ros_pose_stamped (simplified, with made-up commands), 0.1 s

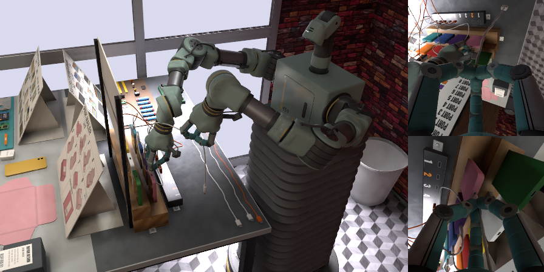R 633 -73 199, 25 -6 -97, 91 -32 26, 0, tips 0 -5 147, 8 3 147, -9 5 147. L 556 79 390, 10 -43 -90, -25 86 -44, 0, tips 0 7 134, 7 -4 134, -6 -3 134. Base. Camera 1034 944 1116, -41 -70 -59, -87 49 3
right_pose: {position: {x: 0.6327, y: -0.0729, z: 0.1990}, orientation: {x: 0.808, y: 0.575, z: 0.083, w: 0.099}}
right_gripper: {position: 0.0000}
right_thumb: {thumb_x: 0.0000, thumb_y: -0.0052, thumb_z: 0.1466}
right_index: {index_x: 0.0076, index_y: 0.0034, index_z: 0.1470}
right_middle: {middle_x: -0.0087, middle_y: 0.0047, middle_z: 0.1467}
left_pose: {position: {x: 0.5557, y: 0.0787, z: 0.3898}, orientation: {x: -0.135, y: 0.965, z: -0.226, w: 0.019}}
left_gripper: {position: 0.0000}
left_thumb: {thumb_x: 0.0000, thumb_y: 0.0070, thumb_z: 0.1338}
left_index: {index_x: 0.0074, index_y: -0.0038, index_z: 0.1338}
left_middle: {middle_x: -0.0060, middle_y: -0.0031, middle_z: 0.1337}
base: {forward: 0.0000, left: 0.0000, turn_left: 0.000}

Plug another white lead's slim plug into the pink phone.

right_pose: {position: {x: 0.6309, y: -0.0733, z: 0.1832}, orientation: {x: 0.809, y: 0.576, z: 0.077, w: 0.095}}
right_thumb: {thumb_x: 0.0000, thumb_y: 0.0022, thumb_z: 0.1427}
right_index: {index_x: -0.0043, index_y: -0.0028, index_z: 0.1406}
right_middle: {middle_x: 0.0032, middle_y: -0.0021, middle_z: 0.1400}
left_pose: {position: {x: 0.5572, y: 0.0786, z: 0.3890}, orientation: {x: -0.135, y: 0.965, z: -0.225, w: 0.018}}
left_gripper: {position: 0.0002}
left_thumb: {thumb_x: 0.0000, thumb_y: 0.0008, thumb_z: 0.1289}
left_index: {index_x: -0.0008, index_y: 0.0010, index_z: 0.1276}
left_middle: {middle_x: 0.0020, middle_y: 0.0018, middle_z: 0.1277}
base: {forward: 0.0000, left: 0.0001, turn_left: 0.000}
